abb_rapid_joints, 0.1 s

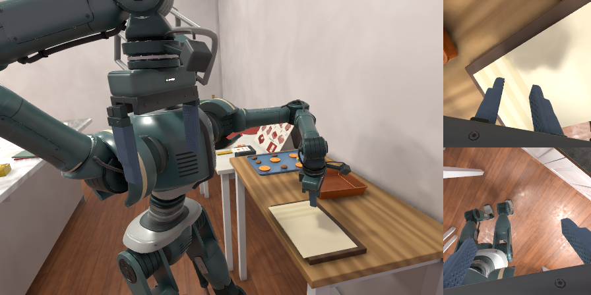R joints 6 135 28 107 -35 102 -148, 294 -295 433, 0 0 -100, 0 -100 0, 110. L joints 92 50 -99 118 -99 99 66, 396 247 102, 1 30 -95, -3 -95 -30, 34. Torso joints 439. Base. Camera 546 -541 563, -51 79 -33, 85 52 -5
T_ROB_R: MoveAbsJ [6.3,135.4,28.3,106.5,-35.2,102.0,-147.6], vmax, fine, tool0;
T_ROB_R: g_MoveTo 110.0;
T_ROB_L: MoveAbsJ [92.0,49.9,-98.9,118.0,-99.4,98.9,66.2], vmax, fine, tool0;
T_ROB_L: g_MoveTo 34.1;
Set_torso [439.2];
Set_base [0.0,0.0,0.0];

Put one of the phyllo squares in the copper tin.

T_ROB_R: MoveAbsJ [6.4,135.3,28.2,106.6,-35.2,101.9,-147.6], vmax, fine, tool0;
T_ROB_L: MoveAbsJ [93.1,37.9,-100.3,114.1,-96.6,101.1,74.1], vmax, fine, tool0;
